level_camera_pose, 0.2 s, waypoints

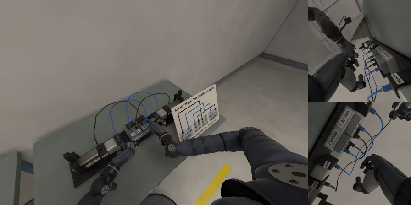R 22 567 419, 19 12 97, -98 1 19, 16, tips 18 25 106, 17 69 107, 6 44 74, -10 40 66, -21 39 59. L -147 592 284, -19 16 97, -97 8 -21, 16, tips 17 -25 106, 17 -68 108, 7 -44 74, -10 -40 66, -21 -39 59. Base. Camera 746, 0 71 70, 100 0 0
R506642355519512597402501519016t500500500i500500500m500500500r500500500l500500500 L463648321481516597403508479016t500500500i500500500m500500500r500500500l500500500 B500500500

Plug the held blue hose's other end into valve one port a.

R505634351517511598401499517016l501500499 L461644316482520596402508481016
